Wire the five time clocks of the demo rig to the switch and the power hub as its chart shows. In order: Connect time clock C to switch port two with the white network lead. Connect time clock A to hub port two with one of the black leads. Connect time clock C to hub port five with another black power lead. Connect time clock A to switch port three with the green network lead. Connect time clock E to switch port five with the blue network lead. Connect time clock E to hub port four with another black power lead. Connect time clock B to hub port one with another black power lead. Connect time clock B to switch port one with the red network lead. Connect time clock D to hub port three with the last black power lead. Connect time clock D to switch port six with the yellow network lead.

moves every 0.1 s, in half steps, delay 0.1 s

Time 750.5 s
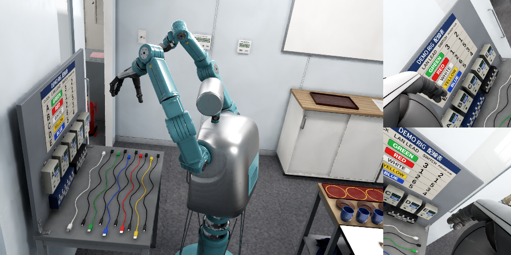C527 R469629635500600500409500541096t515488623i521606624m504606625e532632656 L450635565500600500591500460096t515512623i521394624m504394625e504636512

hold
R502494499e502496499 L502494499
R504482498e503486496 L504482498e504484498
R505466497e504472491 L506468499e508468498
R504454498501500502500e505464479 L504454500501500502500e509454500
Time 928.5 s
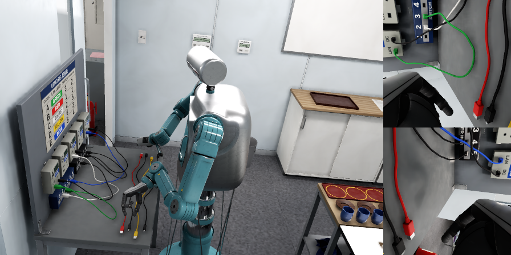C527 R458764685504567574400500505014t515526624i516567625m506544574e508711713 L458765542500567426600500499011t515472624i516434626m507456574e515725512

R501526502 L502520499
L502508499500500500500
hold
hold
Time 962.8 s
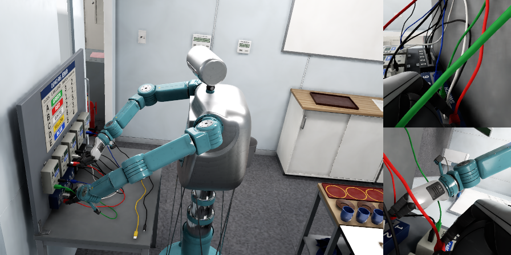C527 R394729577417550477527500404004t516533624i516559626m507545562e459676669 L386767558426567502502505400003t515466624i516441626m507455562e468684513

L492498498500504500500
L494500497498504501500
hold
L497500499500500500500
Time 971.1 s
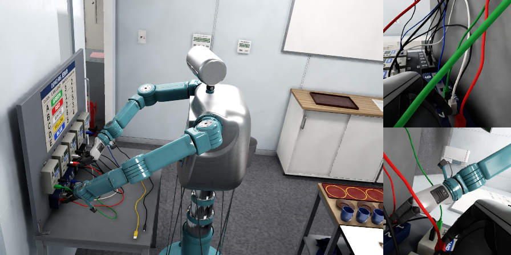C527 R393729577417552480523500403003t515534624i515560626m506545563e459676669 L386763557426567503497502400014t515474624i515432625m506457574e468683510

R498508496503514489500 L566424512501512506500
R500512496501514490500 L562420518500518509500
R501516497501514490500 L556416519501522511500
R503520496500514488500e500500479 L552414515502524512500
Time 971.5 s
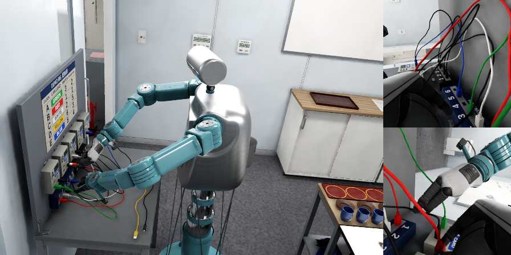C527 R393730577420559489513500401003t515534624i516559626m506545563e458674665 L399747560423564509489502401014t515474624i515433625m506457574e477674494

R501524497500516488500e502502478 L543410508502524512500
R498524496501514490500 L533406502502524512500
R494522497501510493500 L518400499504524511500
R488518495500508496500t501508498 L501400497504524511500
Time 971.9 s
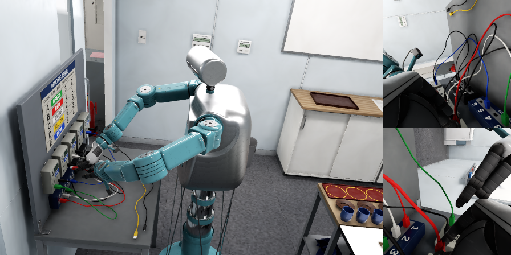C527 R393735576424565498503500400003t515534624i516559626m506545563e459674660 L408727562420556523473501404013t515474624i516434625m506457574e482661486

R482512496t501510497i502489496 L479412500504524511500i499497501
R479506500t501508498i502491497 L462426502504524511500e484468516
R481502499e501502486 L455444506504522511500e479492520
R486500499e501504490 L458460507505516509500e476500522
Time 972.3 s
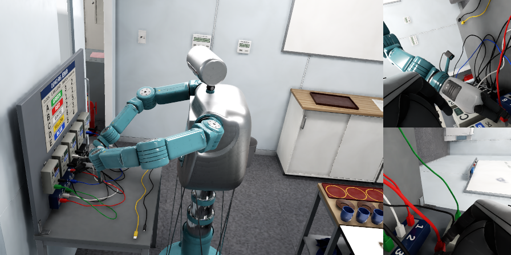C527 R390738576426567500499500400003t515534624i516559626m506545563e459675656 L405708563421547539456501410014t515474625i515433626m506457574e482649487

Re502504495 L473478505503510505500e484502516
R498500501
hold
hold
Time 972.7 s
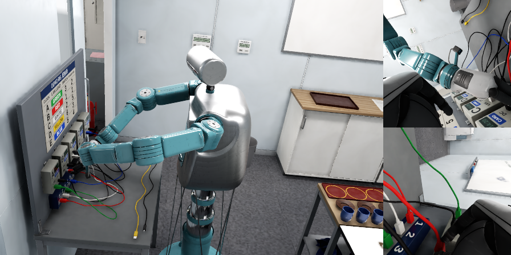C527 R388738576426567500499500400003t515533624i516559626m506545563e460676654 L399702564423543546449500414014t515474625i515433626m506457574e479649490

R498498501 L500500500
Re496500502 L500498500e502500499
R500498500e492504507 Le503504496
Re490508510 Le503508496
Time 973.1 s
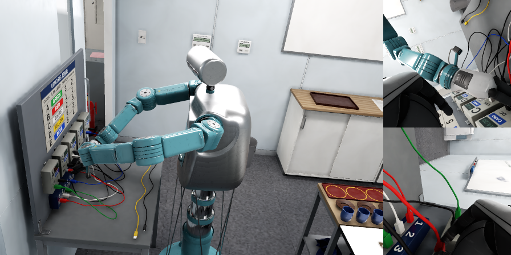C527 R388738576426567500499500400003t515533624i516559626m506545563e459676655 L400702564423543546449500414014t515474625i515433626m506457574e479649490

Re487510514 Le504510495
Re487510514 Le504512495
Re488510511 L500500500e504514495
R500500500e490508508 Le503510496
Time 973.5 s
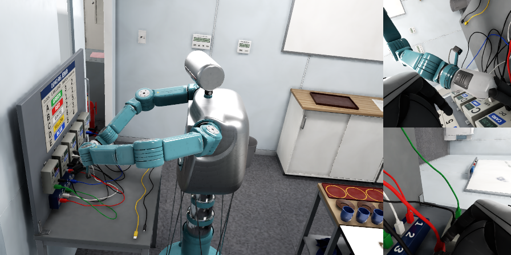C527 R388738576426567500499500400003t515533624i516559626m506545563e457678657 L400702564422543546449500414014t515474625i515433626m506457574e480651489

R500502500e493506504 L500502500
Re498502501
R500500500
hold
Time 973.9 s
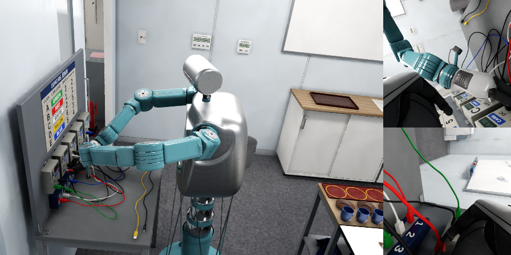C527 R388738576426567500499500400003t515533624i516559626m506545563e456679658 L400702564423543546449500414014t515474625i515433626m506457574e480653489

Rt502509498
hold
hold
hold
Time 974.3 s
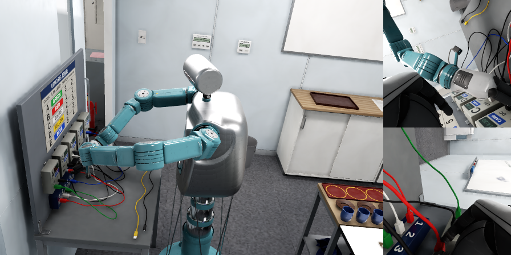C527 R388738576426567500499500400003t515534624i516559626m506545563e456679658 L400702564422543546449500414014t515474625i515433626m506457574e480653489

R497500499497502499500
R493500499496504500500
R493500499
R493498499
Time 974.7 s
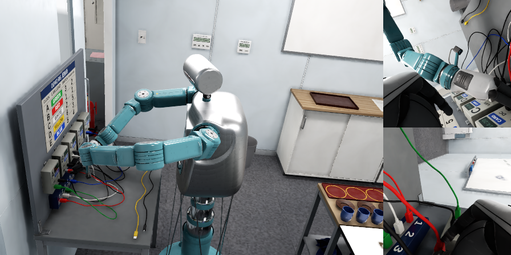C527 R387738576426567500498498400003t515534625i516559626m506545563e456680658 L400702564423543546449500414014t515474625i515433626m506457574e480653489

R493498499
R494500501500498500500
R494500501
R492500502500496500500
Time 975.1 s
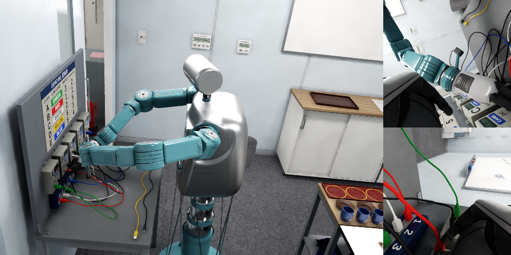C527 R386738576426567500498498400003t515534625i516559626m506545563e456680657 L400702564423543546449500414014t515474625i515433626m506457574e480653489

hold
Rt502510497
Rt502511496i501489496
Rt501513496i501487496
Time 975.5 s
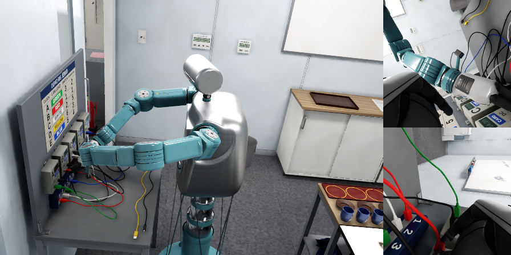C527 R385738576426567499500498400003t516534625i517559626m506545563e456679657 L400702564422543546449500414014t515474625i515433626m506457574e480653489

Rt501514495i502486495
Rt502520493i503481493
R494502501503496501500t503531486i506469485m500500501
R490500503504492500500t505538480i508462478e498484488
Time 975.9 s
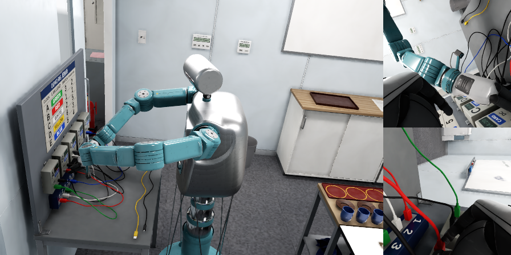C527 R385738576426567498500498400002t516535624i516559626m506545563e456678656 L400702564422543546449500414014t515474625i515433626m506457574e480653489

R486500503504494500500m501500500e500480484
R482500505504496500500m500500499e500484484
R483500507 L498500501
R482500510t502537480
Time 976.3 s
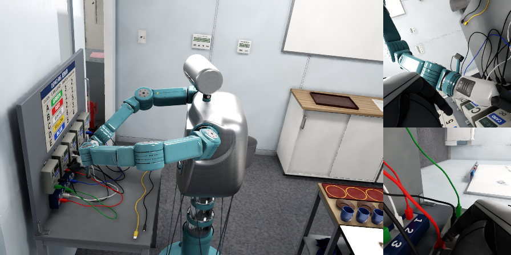C527 R384738576426567497505501400001t518536624i516558626m507545563e456675654 L400702564422543546449500414014t515474625i515433626m506457574e480653489

R481498511e501498497
R480498509e502504499
R481500506
R480502504t502536480i508461476
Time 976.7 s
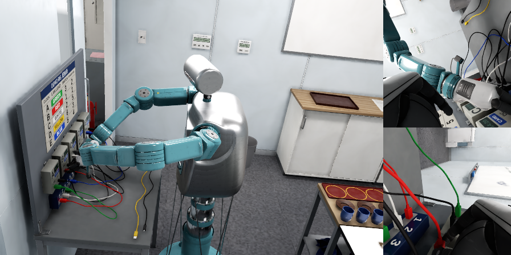C527 R383738576426568496506501400001t519536624i516559626m506545563e456675653 L400702564422543546449500414014t515474625i515433626m506457574e480653489

R485504506e502510499
R484504509e502514504
R484504509e502510504
R487502509e499510507
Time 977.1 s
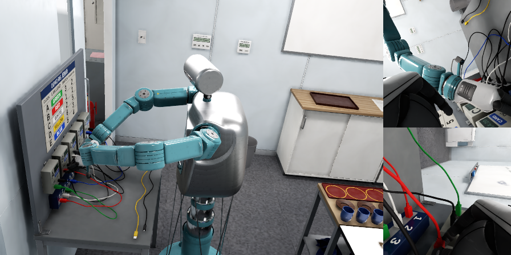C527 R382738576426567497505501400001t519536624i516558626m506545563e456676652 L400702564422543546449500414014t515474625i515433626m506457574e480653489

R492504507498504501500
R495504503498506501500
R497504499496510502500
R496502500496510502500
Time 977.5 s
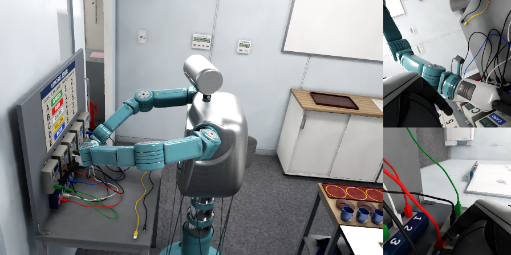C527 R382738576426567497504500400001t518536624i516558626m506545563e456678654 L400702564422543546449500414014t515474625i515433626m506457574e480653489

hold
hold
R496502502500502500500
hold
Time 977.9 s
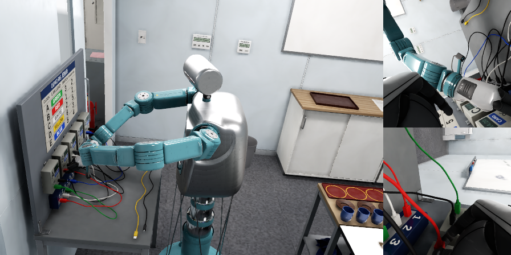C527 R383738576426567499500498400001t518535624i516558626m506545563e456681655 L400702564422543546449500414014t515474625i515433626m506457574e480653489

hold
R498500501t503529487i506470485 L515502507t500498500i500502500
Rt501510497i502489497 L530506513500498500500e515508485
R499498503t500499500i500501500 L529510511499490498500e519512480
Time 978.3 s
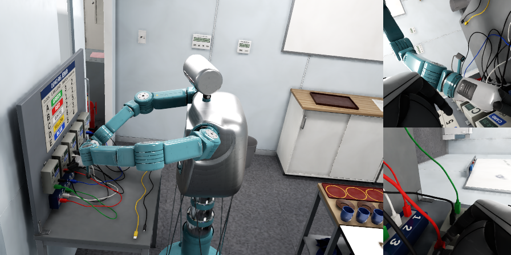C527 R383738576426567499499498400001t517535624i516558626m506545563e456681655 L401702565422543546449500414013t515473625i515433626m506457574e480653488

Rt500499500i500501500 L519514506498482496500e514504488
R503498501t500499499i500501499 L509516500497478495500e511498492
R509494500t500498499i500501499 L506518494496474493500
R522484499t500495500i500505500m500500502 L504518491499472494500
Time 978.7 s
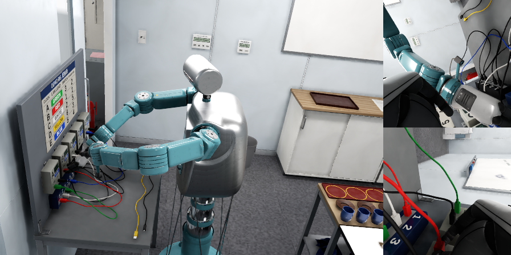C527 R383738576426567500499499400005t517533624i516561626m506545563e456681656 L405705566419546536459500409011t515472625i515435626m506457574e484654485

R537474500500502500500t499493501i499508500 L506520490499472494500
R545462512500512500500t498495501i499506500m500499507 L507522492499474494500
R545454528500522500500i499502500m500499504 L508520489499474494500
R543458549500530500500m500499506 L509522488499472494500
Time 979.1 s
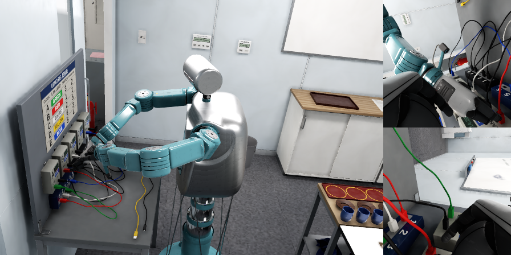C527 R390732577426567502495499400014t516527624i515568626m506544566e456681663 L406710563415550519478500402011t515472625i515435626m506457574e486655484

R542470568502534499500m500500505 L511522487499472494500
R541488583502534499500m500500505 L513524486499472494500
R538500591502534499500m500500502 L513524486499472494500
R537508592502532499500m500500502 L515526485501474493500
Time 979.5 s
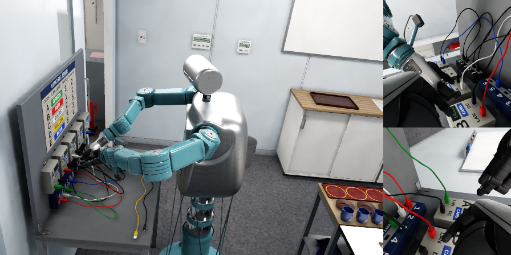C527 R400725594429567521470499405015t515526624i515568626m506543573e457683678 L409715559416554499502500400011t515472625i515435626m506457574e487659482

R537514592502532499500m500500501e516510555 L516526484501474493500
R536516594502530499500e518508554 L518524483502472495500e501526497
R537516593502530499500e520510553 L519524485502472495500e499526498
R539518593502530499500e522510552 L521526484501472493500
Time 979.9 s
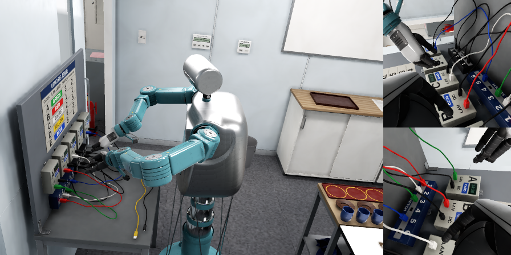C527 R407727611434567535452498412015t515526624i515568626m506543574e460684687 L412720555420558484519500402011t515472625i515435626m506457574e487662482

R541516592502530499500 L523524483502472495500
R543516591504530498500 L525524484502472495500
R546516589503530496500 L528526485502472495500
R546516589501530497500 L530526484503474494500
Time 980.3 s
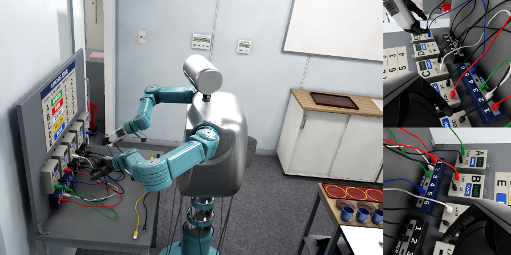C527 R416730631443567548434499425015t515526624i515568626m506543574e466687698 L417726551428562469539500408011t515472625i515435626m506457574e486667482

R548516588502528499500e532506546 L531526485503474494500
R549514585502528499500e531500544 L533524484502472495500
R549514581502526499500 L534524488503474496500
R546514568504518498500 L535524497503482496500
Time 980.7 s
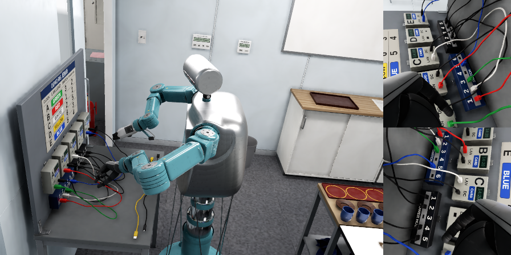C527 R427733650455567559420499440015t515526624i515568626m506543574e473688709 L424731547438565457557500418011t515472625i515435626m506457574e485670483

R540514553 L533520510501490497500
R524508530502504499500 L522512511
R508504511
hold
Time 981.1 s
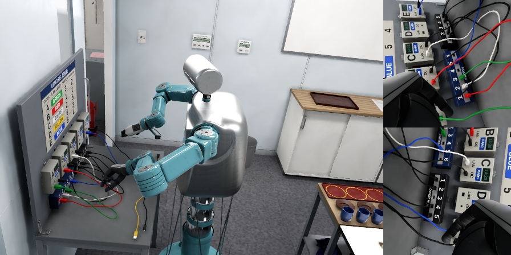C527 R435735662460567563415500447015t515526624i515568626m506543574e480689716 L431735548443567452564500423011t515472625i515435626m506457574e482674485

hold
R500498500
R500488500e518518504 L501488502e517520493
R500472500e538530502 L500472500e536534487
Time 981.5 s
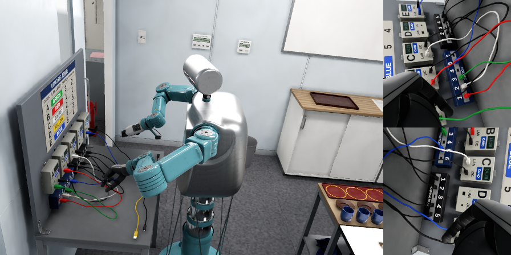C527 R435735662461567563415500447015t515526624i515568626m506543574e480689716 L431735548443567452564500423011t515472625i515435626m506457574e482674485

R502458499e546524500 L501458497e545528487
R502450499e543514495 L502450499e542518493
R500450500e541512491 L500450500e538512498
R498458501e542512489 L497458499e535512501
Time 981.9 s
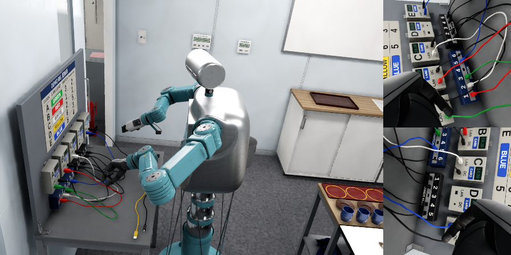C527 R435726662461567563415501447015t515526624i515568626m506543574e488694716 L431727548443567452564500423011t515472625i515435626m506457574e491680483

R498472501e541514487 L497472499e533516507
Re533524486 Le526526506
R500500500
hold
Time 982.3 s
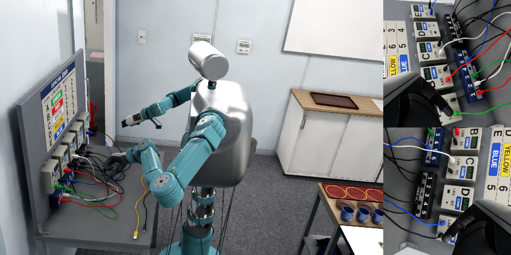C527 R435720662461567563415501447015t515526624i515568626m506543574e496697713 L431721548443567452564500423011t515472625i515435626m506457574e497683484

hold
hold
B500498500
B500488500
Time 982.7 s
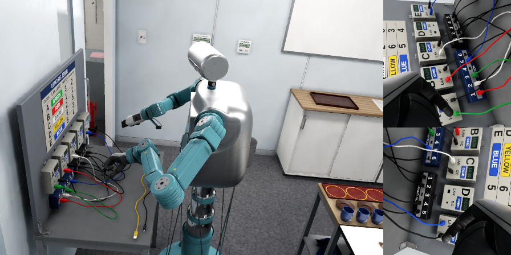C527 R435720662461567564415501447015t515526624i515568626m506543574e496698712 L431721548443567452564500423011t515472625i515435626m506457574e498684484

B500473500
B499461500
B499456500
B500460500
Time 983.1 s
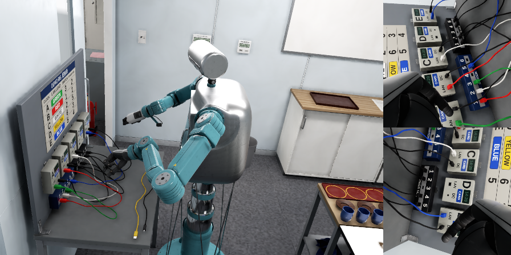C527 R435720672461566564415501447015t515526624i515568626m506543574e496698723 L431721558443567453564500423011t515472625i515435626m506457574e498684494

B500473500
B500490500
hold
R501498493500500500500
